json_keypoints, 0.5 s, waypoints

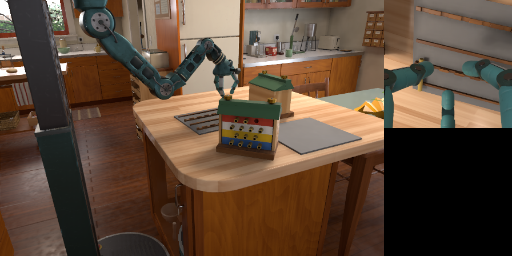R 617 56 1051, 15 8 -99, -96 25 -12, 43, tips 0 -30 152, 26 15 153, -26 15 153. Base. Camera 2 -1070 1377, 34 87 -37, 93 -38 -3
{"arm": {"points": [599.4, 46.0, 1168.7, 647.8, 47.9, 1054.5, 586.9, 63.8, 1046.5], "thumb": [0.0, -29.9, 152.2], "index": [26.1, 15.1, 152.6], "middle": [-25.9, 15.0, 152.6]}, "base": [0.0, 0.0, 0.000]}

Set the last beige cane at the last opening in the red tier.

{"arm": {"points": [679.1, 160.6, 1096.7, 711.8, 163.4, 977.1, 649.1, 158.6, 976.3], "thumb": [0.0, -29.4, 153.0], "index": [26.1, 15.3, 152.6], "middle": [-25.9, 15.2, 152.5]}}
